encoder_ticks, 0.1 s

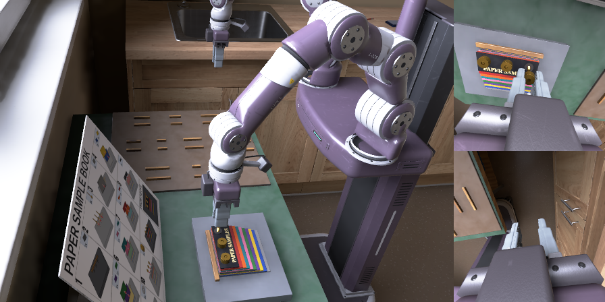R joints 39 18 16 107 0 40 -39, 344 -418 941, 0 1 -100, 0 -100 -1, 32. L joints 16 21 33 85 0 41 -16, 459 302 897, 1 0 -100, 0 -100 0, 18. Torso joints 665. Base. Camera 623 941 1555, -20 -79 -59, -98 19 8
2492,2252,2229,3261,2052,2501,1602,32,2229,2292,2419,3010,2048,2514,1863,18,665,0,0,2048

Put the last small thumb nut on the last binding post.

2493,2252,2229,3261,2052,2501,1601,32,2230,2305,2429,3008,2049,2492,1862,0,665,0,0,2048
